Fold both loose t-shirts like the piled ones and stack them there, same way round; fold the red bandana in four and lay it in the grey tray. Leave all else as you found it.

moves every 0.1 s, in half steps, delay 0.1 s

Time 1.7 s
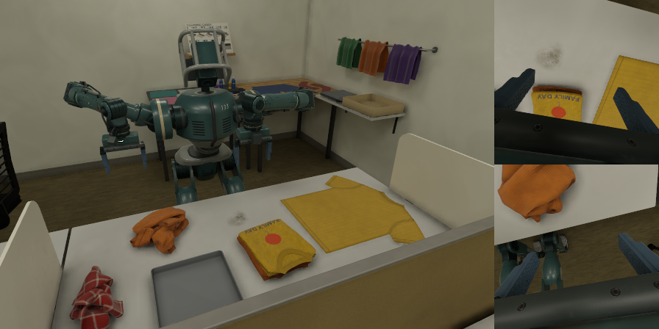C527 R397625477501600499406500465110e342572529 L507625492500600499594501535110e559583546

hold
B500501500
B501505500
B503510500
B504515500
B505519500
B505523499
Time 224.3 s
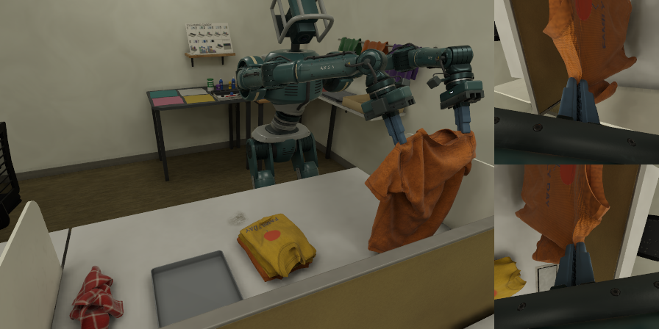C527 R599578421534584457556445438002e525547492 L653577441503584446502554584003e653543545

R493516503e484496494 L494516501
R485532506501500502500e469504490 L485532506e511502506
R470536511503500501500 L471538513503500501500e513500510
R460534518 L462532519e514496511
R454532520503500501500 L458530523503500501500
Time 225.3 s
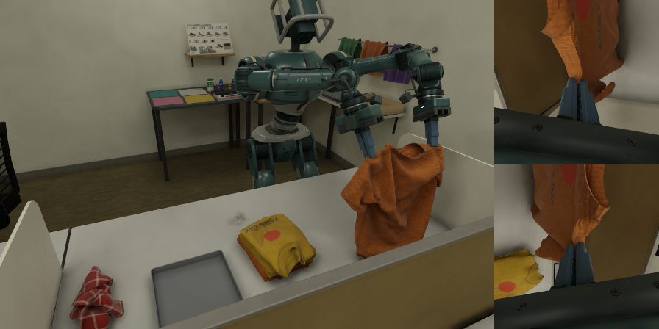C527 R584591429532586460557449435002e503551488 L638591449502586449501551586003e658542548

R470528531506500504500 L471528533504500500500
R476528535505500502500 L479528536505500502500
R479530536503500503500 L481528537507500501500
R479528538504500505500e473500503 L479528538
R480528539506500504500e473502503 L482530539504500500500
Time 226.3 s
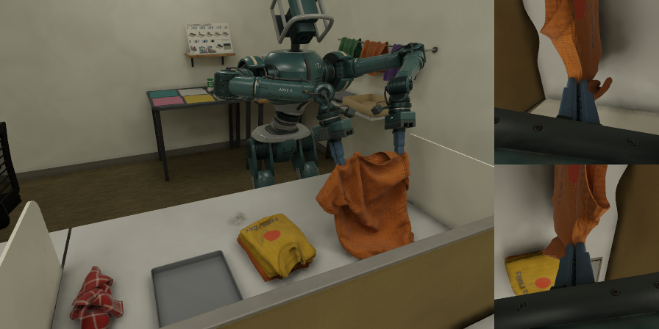C527 R572607449527590467559457432002e486554489 L626607468501590457500543590003e663542554

R484532538 L485532540507500501500
R485534540503498503500 L485532540505502502500e508502508
R485534540506498504500 L487532539504502500500e505500506
R484534538506500504500 L486532537504500500500e504502505
R485534535504500505500 L488534536506500499500
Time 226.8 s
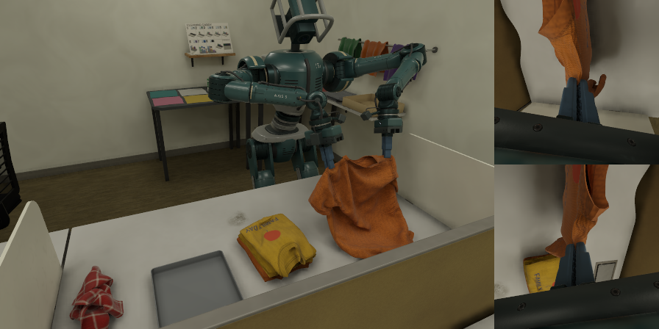C527 R568615459525593471561462430002e482557490 L622615479500592462501538592003e666543556

R487534534503500503500 L488536536506500499500
R487536534503500503500 L488536536504500500500
R485538535505498502500 L487536534505500502500
R487538534506498504500 L488538536507502501500
R488536532 L489538534506502499500
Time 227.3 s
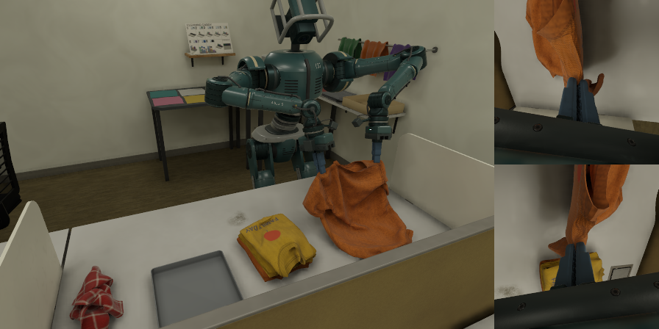C527 R565625468523594475562466429002e479561490 L618625488499594466501534594003e667545557

R490530526503500503500 L491532528504500500500
R492524521503500503500 L494524520
R495514513 L498512510502500499500
hold
L500500500
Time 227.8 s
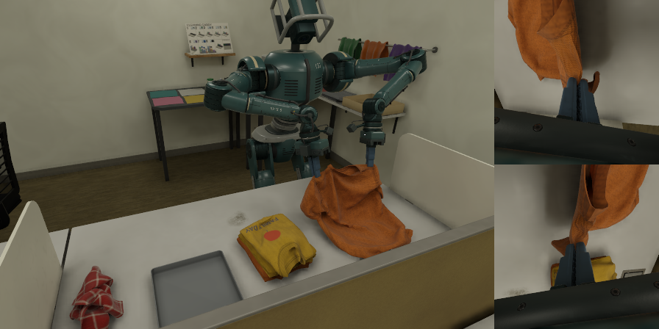C527 R563631474521595477563469429002e478564490 L616631493499595469501531595003e667548556

hold
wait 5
R500486500 L500486500501500502500
R500470500502502499500e496480502 L501470502501498502500
R500454500504504498500 L501454502502496504500
R499446503504504498500 L501446502502496504500
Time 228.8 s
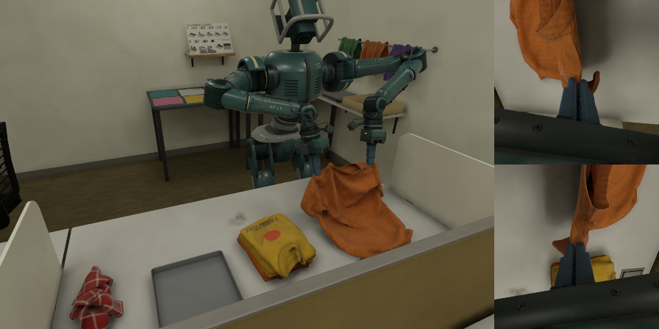C527 R563628474521595478563469428002e477562491 L616628493499595469501531595003e668547557

R500442504504504498500 L502442504502496505500e504472520
R500442504504504498500 L500442504502496505500
R500442504505504498500 L500442504502496504500
R500444504505504498500 L501444506502496504500
R500446504504504498500 L501444506502496505500
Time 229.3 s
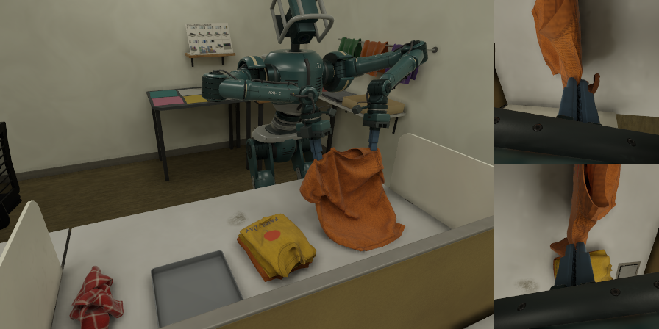C527 R563613475523595481559471425002e476556492 L616613495496595471496529596003e669540562

R501446506504504498500e498472505 L501446506502496505500
R500444509505504498500 L499446507502496505500
R498444510505504498500 L499444512502496505500
R498442514507504497500 L498440516504494505500e503476523
R496438519508506499500 L496438519505494506500e501474522
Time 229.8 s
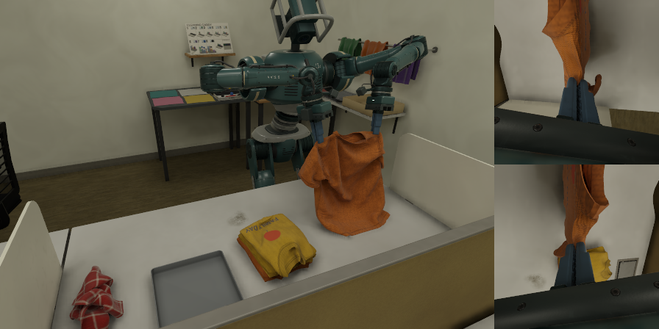C527 R563598477524596484556473422002e475550493 L616598497492596472491527596003e671536567

R494436525508506499500 L493438523505494506500e501476522
R492438527508506499500 L492438527505494506500e502480523
R490442531508506499500 L492440532505494506500e502482525
R489448535508506499500 L491446535505496506500e504486524
R490456537508504499500 L490456537505496506500e504488524
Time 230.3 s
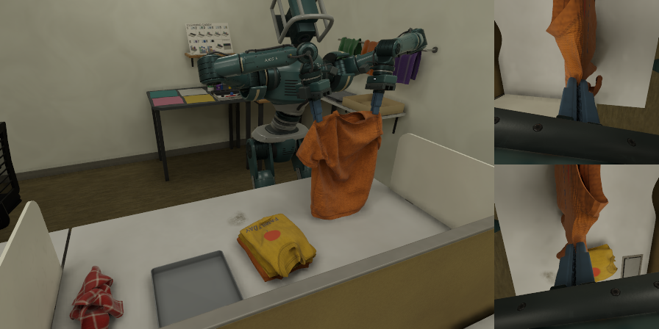C527 R561582484526596490551477417002e474544495 L614582503487596475484523596003e671530573

R491464539508506499500 L491466539506494508500e504490524
R487478541511506500500 L490478542508494508500
R486490543511506500500 L489490544509492505500
R484500553512508501500 L486498552509492505500
R482504563511510504500 L482502563511492504500
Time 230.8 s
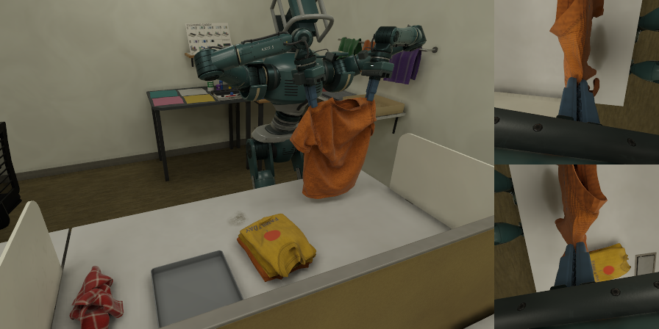C527 R558574494527596496547484413002e471541497 L611574514482596480478516596003e673528580

R482506567511508504500e489490509 L483506569511492506500
R483508565512508503500 L484510566511492506500
R486512552512508503500 L488510551511492504500
R492512536511508504500 L491510535511492504500
R497508517 L497508517
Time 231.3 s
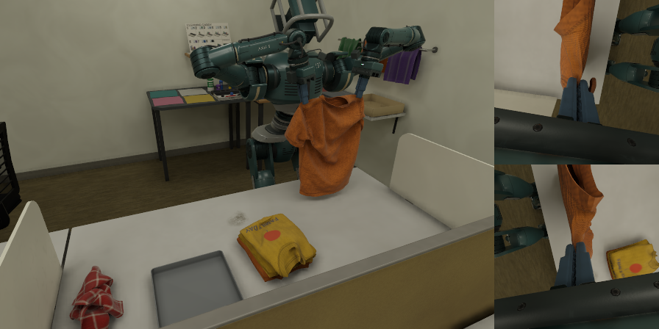C527 R554576511524597504540494408002e468539499 L607576530479597487470506595003e676529586

L501504506503498501500
hold
hold
R500500500
hold
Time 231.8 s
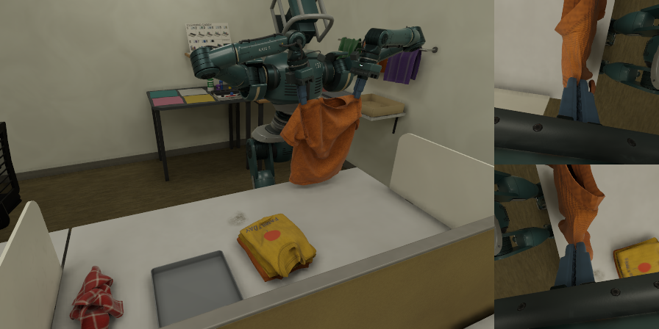C527 R553577513523597506538497408002e468540499 L607577533478597489468503595003e676529587

hold
hold
R498520505502502499500 L500520504502498499500e501500502
R500540509503502501500 L500540509503498501500e505508502
R500556511503502501500 L500556511503498501500e509518500
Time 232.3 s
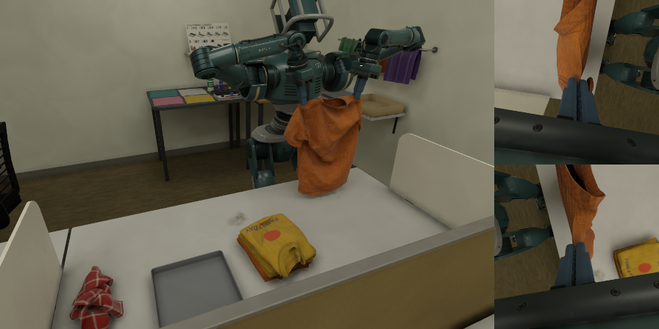C527 R554578513523597506537497407002e468540499 L607578533478597490468503595003e676529587

R501564508503504501500 L502564510503496501500e510522498
R501566506503504501500 L501568508503496501500e508522494
R499564503 L502564504503498501500
R501558497498504501500 L504558498501496497500
R504552489496504502500 L505552491498494496500
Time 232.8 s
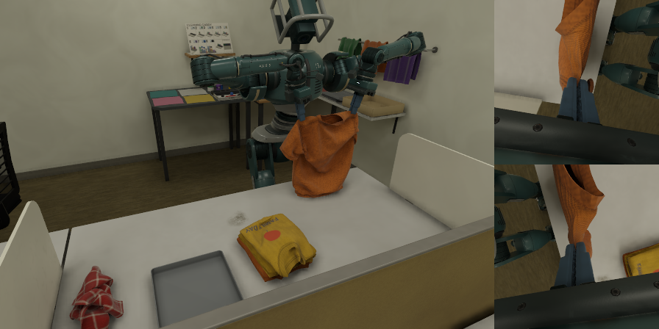C527 R554595515522597508535499406002e468547497 L607595535477597491466500594003e678535586

R507548482495504502500 L507550482496494495500
R510548474494506501500e512512492 L510548474495496494500
R511548466492506501500e514510492 L513548466495496494500
R513546461492506501500 L514546463495494494500
R514544459494506501500 L515544460495494494500
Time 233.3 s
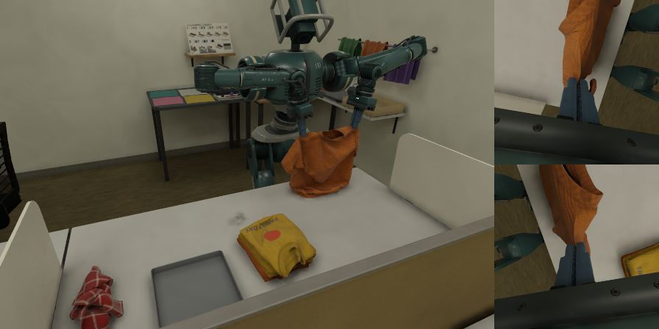C527 R556608510521598502531495405002e470551495 L609608529482598487462505592003e678538580

R514544457494506501500 L516544458496494495500e491508471
R514544459492504501500 L514544459496494495500
R513544461492504501500 L516544462495494494500
R512542464494506501500 L515544465495494494500
R512542464494508501500 L514544463496494495500
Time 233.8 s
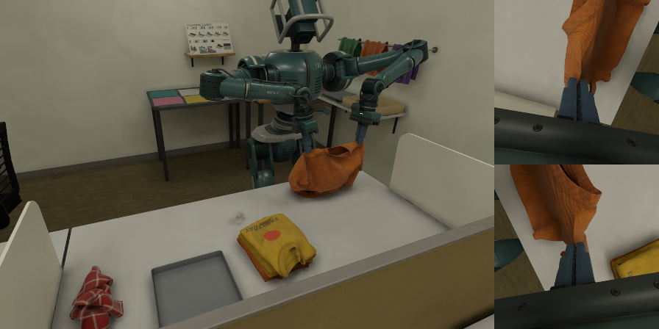C527 R560620499520598495527490404002e475556492 L613620519488598483457510590003e675541572

R512542464493506499500 L512542464496494495500
R514544463493506499500 L513542466494494496500
R514542463491506500500e521516493 L515542465494494496500
R514542463492506501500e523512492 L514542463494494496500e485516472
R513538461494506501500e521512493 L513542461496494495500
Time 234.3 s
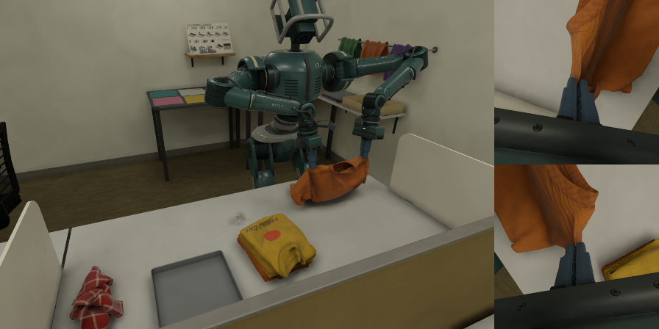C527 R563632489520597488521484404002e480562490 L617632509493597478453516587003e673547564

R513540461493506499500 L513540461496494495500
R513542461493506499500 L516542462494494496500
R513540461493506499500 L516540462494494496500
R511530466494506501500 L512532468496494495500
R509524476496504500500 L509522476497496497500
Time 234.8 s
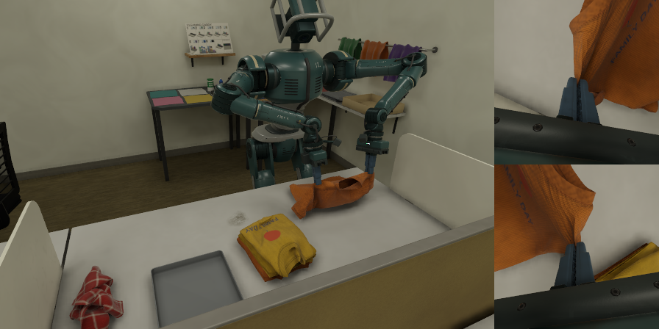C527 R567643479519596481516478404002e485567488 L620643499497596474449521583003e669552557

R505512487 L505512487497498499500
hold
hold
R500498500500502500500
hold
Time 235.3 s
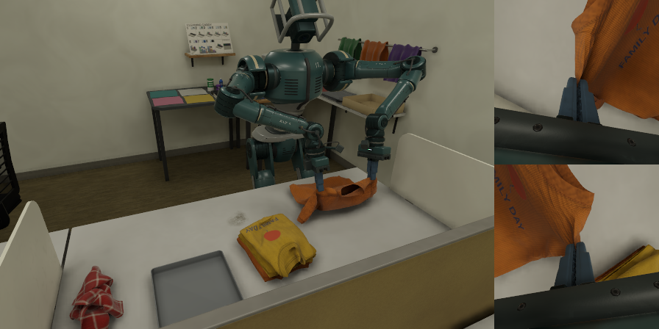C527 R568646475519596479514476404002e487569488 L621646495499596472448523582003e668554555

R500500500
hold
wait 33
R503506492 L504508494499498498500
R506516484498502501500 L507516486499496498500
R509524476496504500500 L509524476497496497500e497524493
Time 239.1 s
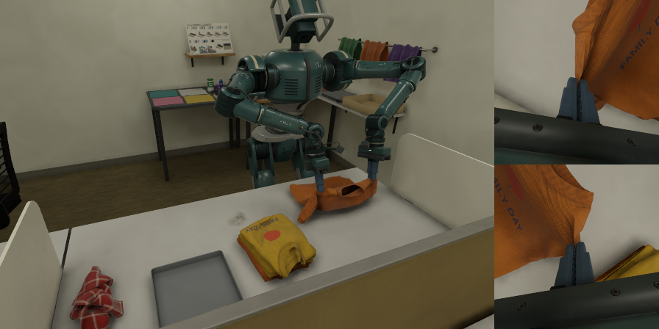C527 R569647474518596479513476404002e488569488 L622647495500596472447524582003e668555555

R509528472495506498500 L513528470495494498500e496540491
R510530469496506500500 L512530468497494497500e497536493
R512530468496504500500e525512498 L512528468497494497500
R511530466496504500500 L512530468497494497500
R511528466495506498500 L513528466495494498500
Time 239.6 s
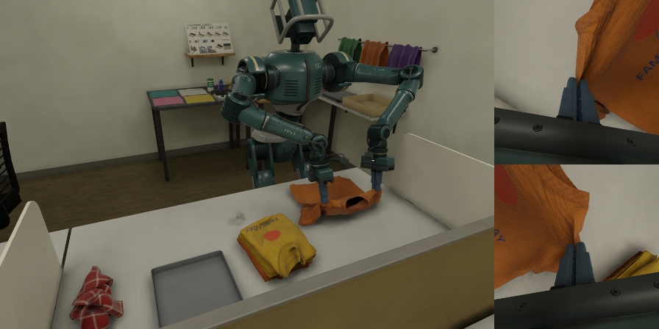C527 R572655467518595475509473404002e492573487 L625655487503595469444527578003e666563552

R512530468495506498500 L514530468495496498500
R513526466495506498500 L513528466495496498500
R513526466496506500500 L513526466497494497500
R513526466496506500500 L513526466497494497500
R513526466496504500500 L513526466497494497500
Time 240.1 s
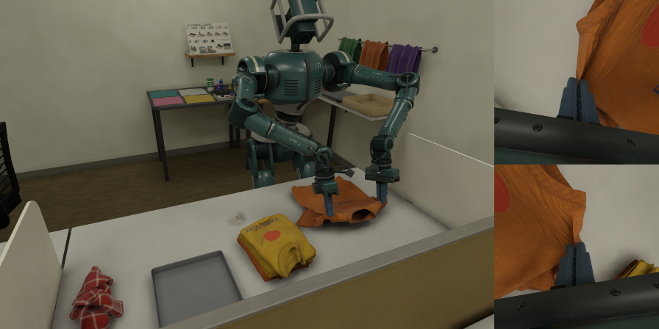C527 R575662458517594470504469405002e498578488 L629662478507594466441531574003e662569548

R513526466496506500500 L514526468497494497500
R513526466496506502500 L513524466497492497500
R513524466496508502500 L513524466498492496500
R512522464498508501500 L512524464498492496500
R513522466497506499500 L513524466499494498500
